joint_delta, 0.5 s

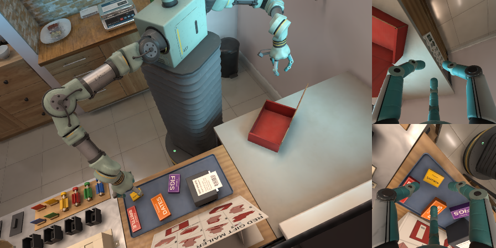R joints 31 104 -85 97 112 -42 -72, 177 -639 879, 0 1 -100, 32 95 1, 66, tips 0 -41 146, 35 20 147, -35 20 146. L joints 57 57 -67 122 96 -107 66, 444 277 956, 21 0 -98, -86 48 -18, 42, tips 0 29 146, 25 -15 147, -25 -15 147. Torso joints 461. Base. Camera 672 -642 1802, -44 37 -82, 79 59 -16

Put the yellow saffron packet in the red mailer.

R478419448417490585449501t500500500i500501500m499500500 L500500500500500500500501t500500500i500500500m500501499 B500500500
